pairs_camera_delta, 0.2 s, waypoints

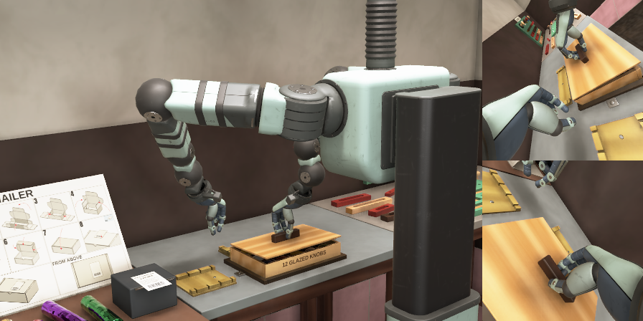R 117 203 1753, 6 99 16, -69 -8 72, 14, tips 13 24 105, 17 51 106, 3 50 105, -11 47 102. L -66 183 1690, 2 98 21, -52 19 -83, 5, tips 13 -26 104, 13 -52 105, 5 -37 63, -8 -34 55. Base. Camera 1451, -3 -97 -22

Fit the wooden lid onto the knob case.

R: position x=-1 y=+12 z=+4 rotation rx=+0.8 ry=-0.9 rz=+1.5 grip=-13 thumb thumb_x=+0 thumb_y=+3 thumb_z=+0 index index_x=+0 index_y=-2 index_z=+0 middle middle_x=+0 middle_y=-1 middle_z=+0 ring ring_x=+0 ring_y=-1 ring_z=-1 | L: rotation rx=+0.0 ry=+0.0 rz=+0.0 grip=+1 thumb thumb_x=+0 thumb_y=+0 thumb_z=+1 index index_x=+0 index_y=+0 index_z=+1 middle middle_x=+0 middle_y=+0 middle_z=+0 ring ring_x=+0 ring_y=+0 ring_z=+0 | base forward=+0 left=+0 turn_left=+0.0
